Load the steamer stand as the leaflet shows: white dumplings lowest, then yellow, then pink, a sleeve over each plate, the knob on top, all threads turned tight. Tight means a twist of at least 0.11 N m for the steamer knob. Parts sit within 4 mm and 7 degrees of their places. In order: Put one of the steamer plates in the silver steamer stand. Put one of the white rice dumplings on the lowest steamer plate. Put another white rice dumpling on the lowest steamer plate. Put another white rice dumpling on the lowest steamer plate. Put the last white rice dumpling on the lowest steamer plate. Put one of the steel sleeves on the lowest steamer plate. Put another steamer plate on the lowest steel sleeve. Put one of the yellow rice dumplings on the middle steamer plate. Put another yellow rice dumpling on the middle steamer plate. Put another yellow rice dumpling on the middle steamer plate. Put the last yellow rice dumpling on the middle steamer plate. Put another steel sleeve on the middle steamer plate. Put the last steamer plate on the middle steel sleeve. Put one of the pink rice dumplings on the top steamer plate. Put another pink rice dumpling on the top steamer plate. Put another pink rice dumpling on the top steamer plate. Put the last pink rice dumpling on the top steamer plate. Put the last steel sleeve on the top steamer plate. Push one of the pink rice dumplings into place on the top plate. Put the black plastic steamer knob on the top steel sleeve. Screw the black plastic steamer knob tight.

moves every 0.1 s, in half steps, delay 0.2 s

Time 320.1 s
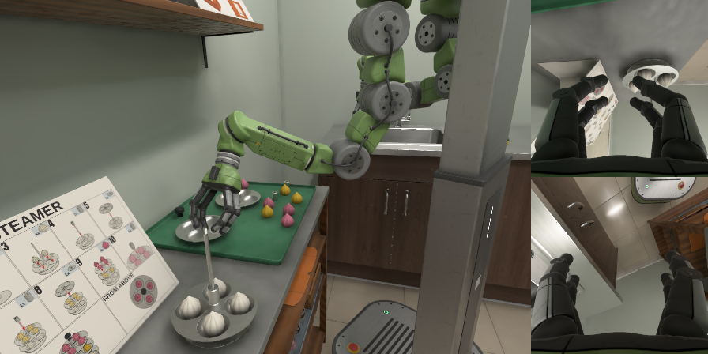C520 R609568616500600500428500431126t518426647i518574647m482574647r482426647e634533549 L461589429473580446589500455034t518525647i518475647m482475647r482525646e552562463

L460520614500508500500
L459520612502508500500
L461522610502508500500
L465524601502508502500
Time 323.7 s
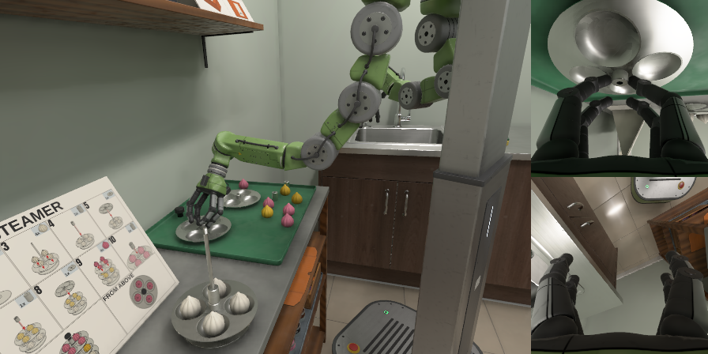C520 R609568616500600500428500431126t518426647i518574647m482574647r482426647e634533549 L445610473467580449584500446019t518518646i518483646m482492643r482509643e537560476

L502472500t500487495i500518493m500506498r500494498
L502448500i500519493m500507498r500493498
L503430493t500486495m500508497
L506422480500496500500t500484494i500523490m500511495r500489495
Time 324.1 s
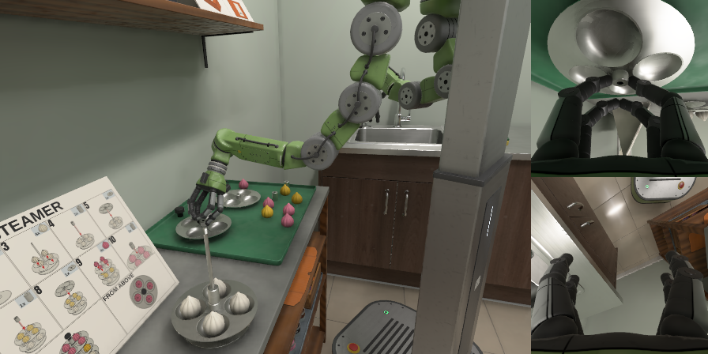C520 R609568616500600500428500431126t518426647i518574647m482574647r482426647e634533549 L445605473467580450584500446019t518517646i518483646m482494642r482506642e537559476

L515422452500492500500t500482492i500526488m500513493r500486493
L521424422500490500500t500480491i500529486m500516491r500484491
L525426403500488500500t500478490i500531484m500518490r500482490
L526428395500486498500
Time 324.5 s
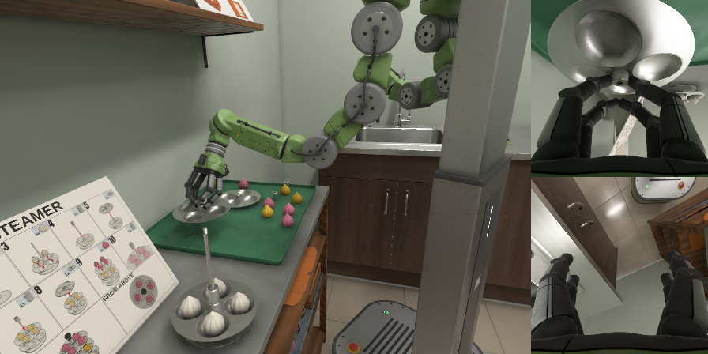C520 R609568616500600500428500431126t518426647i518574647m482574647r482426647e634533549 L448588463469580449586501449018t518517646i518483646m482495642r482506642e538558473

L527432393498486498500
L529432392498486500500
L529432392498484500500
L529432390498484498500
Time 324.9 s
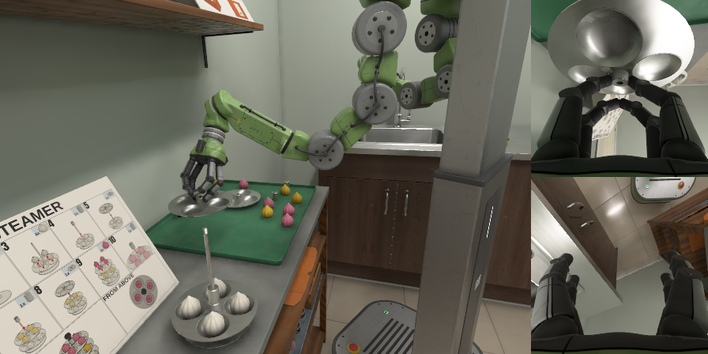C520 R609568616500600500428500431126t518426647i518574647m482574647r482426647e634533549 L455572438475580446591501459018t518517646i518484646m482495642r482506642e539556467

L531436388500486498500
L531438388500486500500
L531442388498486500500
L531448388498486500500
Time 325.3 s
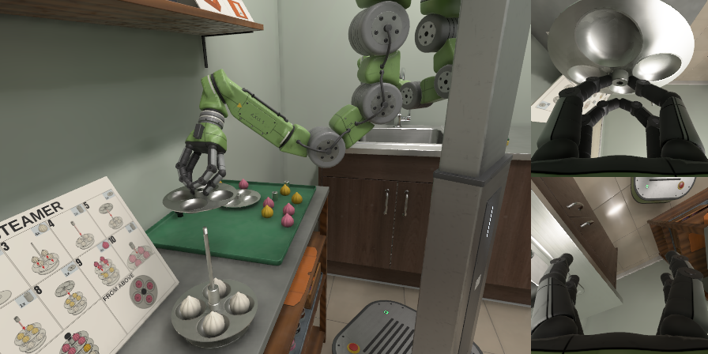C520 R609568616500600500428500431126t518426647i518574647m482574647r482426647e634533549 L460560416480580444595501468018t518517646i518484646m482495642r482506642e536552459

L532462385498486500500
L532474385498486500500
L529494400500488500500
L525510420500490500500
